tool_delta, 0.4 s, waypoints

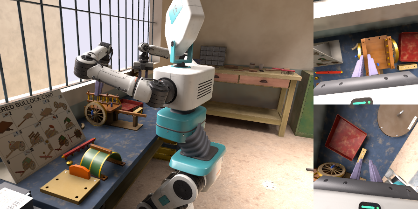R -80 346 1464, 0 100 0, 100 0 -8, 26. L -325 338 1229, -20 98 7, 34 0 94, 15. Base. Camera 1334, 1 31 95, 100 -4 0

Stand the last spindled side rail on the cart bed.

R500500500500500501500 L498499512499499499485 B500500500
